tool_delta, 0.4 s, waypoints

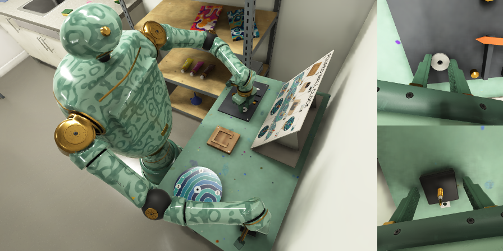R 65 882 138, -1 100 0, -93 -1 37, 76. L 122 883 675, 1 100 -1, 80 0 60, 30. Base. Camera 903, -15 82 56, 98 18 0

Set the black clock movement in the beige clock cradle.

R500500500500500500448 L500499502500501500490 B500500500
